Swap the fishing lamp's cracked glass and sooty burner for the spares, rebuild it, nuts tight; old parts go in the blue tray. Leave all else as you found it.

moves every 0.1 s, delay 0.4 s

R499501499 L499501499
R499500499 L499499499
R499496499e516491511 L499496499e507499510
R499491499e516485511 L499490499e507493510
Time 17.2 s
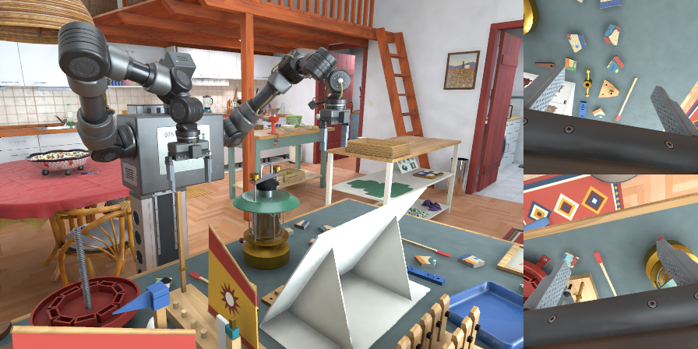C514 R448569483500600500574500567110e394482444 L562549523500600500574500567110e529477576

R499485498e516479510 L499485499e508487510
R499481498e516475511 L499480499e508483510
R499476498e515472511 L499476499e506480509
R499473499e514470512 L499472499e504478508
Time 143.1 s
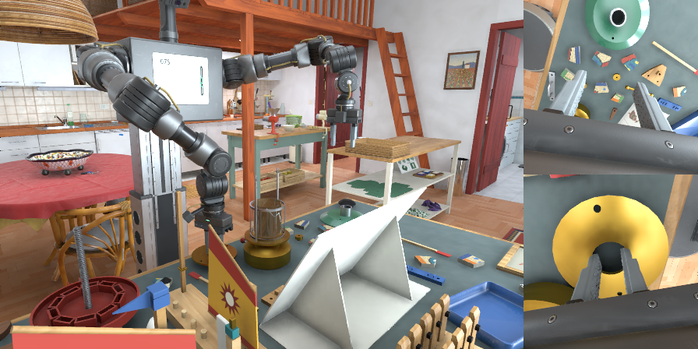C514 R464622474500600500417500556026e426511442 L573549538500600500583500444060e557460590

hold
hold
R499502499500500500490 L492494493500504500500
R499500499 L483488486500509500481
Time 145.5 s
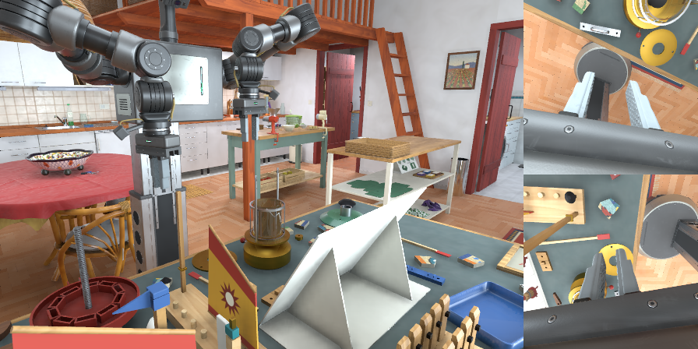C514 R436557442500600500417500556015e382467419 L488540511500600500436500424041e531445542

R466467459e477476510 L461515517500528501500
R466468458e480476511 L475515511500519500500
R465471457e483476512 L488512505501509500500
R466476458e487480510
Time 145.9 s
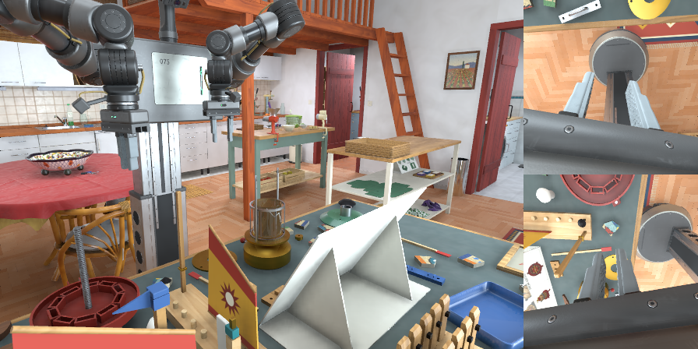C514 R423542429501600500417500556015e363456421 L466542518500600500407500464041e516444529

R473487466
R482498475
R494503485
R501503493
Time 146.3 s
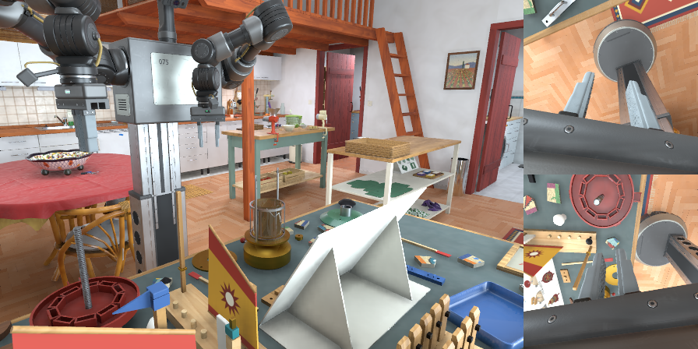C514 R409530413501600501417500556015e350450425 L456547523500600500401500487041e506448522

hold
hold
hold
hold
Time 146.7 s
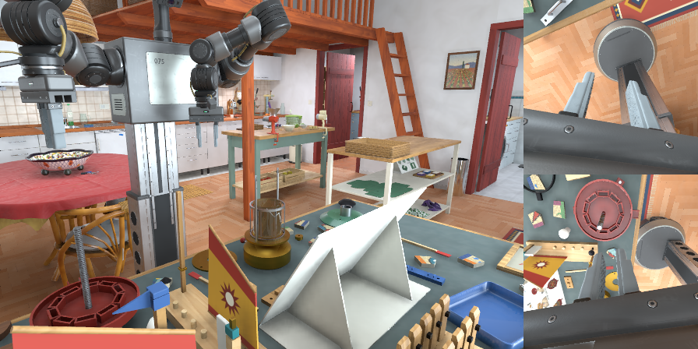C514 R401528405501600500417501556015e346448426 L455546523501600500401501487041e509448522

R503502498
R501502497 L500501497
R499503496 L498501496
R499503496 L498501495
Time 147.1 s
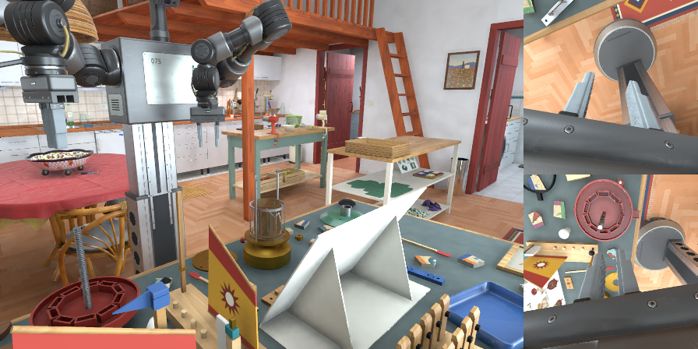C514 R402528405500600500417500556015e350447426 L457547523500600500401500486041e512449524

R498503496
L495501496
hold
hold
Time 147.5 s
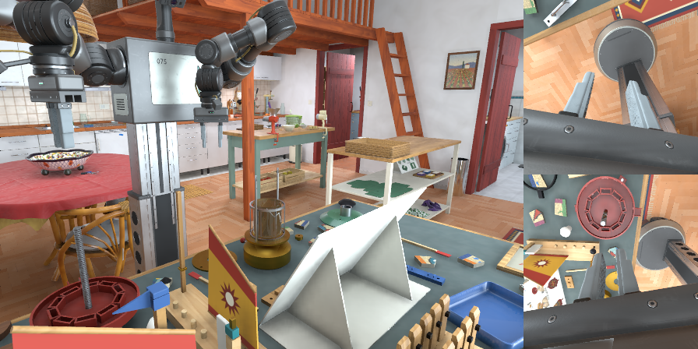C514 R405528405500600500417500556015e349448426 L459547523499600500401499486041e511449524

hold
hold
B502500505
B504500512
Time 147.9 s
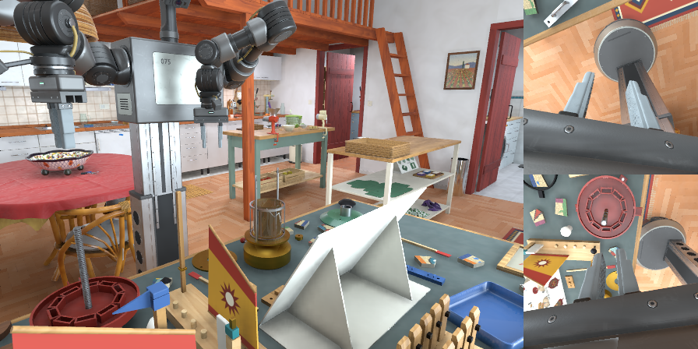C514 R405528405500600500417500556015e346449426 L459547523500600500401500486041e508448522

B507500522
B510500530
R512501499 B514501539
R515501500 B516501546
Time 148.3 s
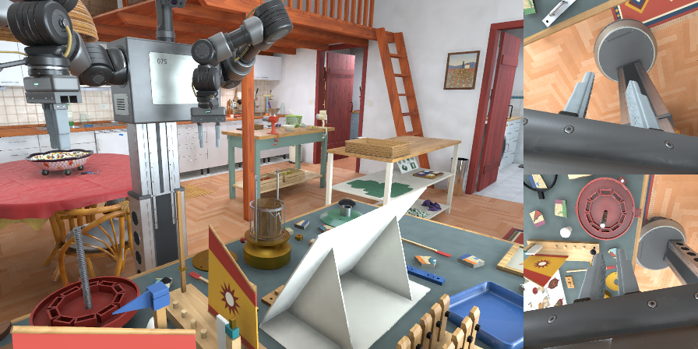C514 R404528405501600500417501556015e347449426 L457547523501600500401501486041e508448522

L510503500 B519501554
B521501559
B523501565
B526502574
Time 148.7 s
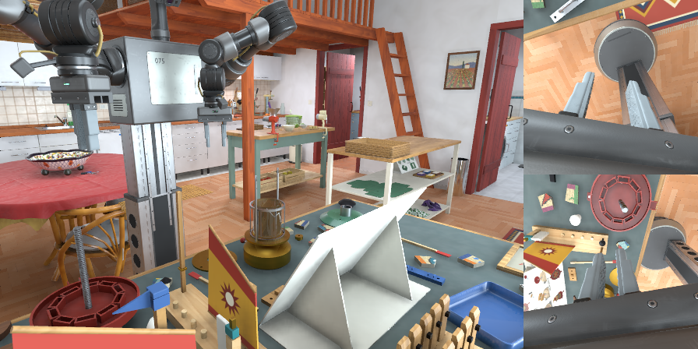C514 R422528402501600500412501548015e366447419 L464547524501600500403501476041e519449531

R494502495 B527502579
B528502579
B528502580
B529502583
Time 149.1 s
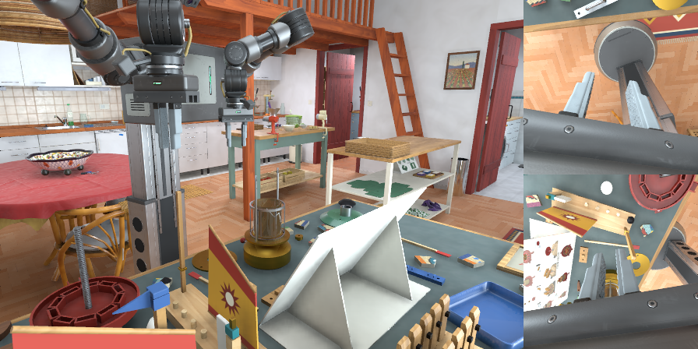C514 R461528403500600500405500532015e396448409 L481547531499600500408499460041e529449544

L498500498 B529503587
B530503587
B530503586
B530503584
